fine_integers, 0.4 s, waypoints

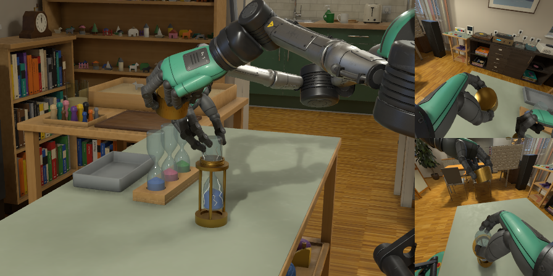R 499 -136 174, -47 43 -77, 68 74 0, 34, tips 15 21 124, 24 68 125, 6 71 125, -10 40 62, -21 40 56. L 571 10 287, 20 -65 -73, -96 -30 0, 50, tips 15 -14 124, 24 -79 125, 6 -79 125, -10 -43 56, -22 -41 51. Base. Camera 522 1044 477, -1 -97 -24, -100 1 1
49947,-13639,17366,-8996,-23141,-3218,3385,1509,2102,12395,2410,6832,12499,565,7142,12502,-997,4023,6220,-2076,3970,5598,57073,959,28702,20778,-15310,8124,5008,1486,-1406,12436,2365,-7891,12548,599,-7936,12545,-1044,-4311,5574,-2183,-4130,5082,0,0,0

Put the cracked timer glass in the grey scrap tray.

50035,-13659,25389,-8990,-23149,-3214,1888,1619,4053,11926,2205,5934,12240,586,6132,12213,-992,4113,5783,-2090,4007,5329,57036,985,28756,20776,-15309,8131,3525,1610,-3405,12140,2299,-6914,12465,561,-6955,12335,-1068,-4345,5551,-2139,-4127,5079,21,4,2
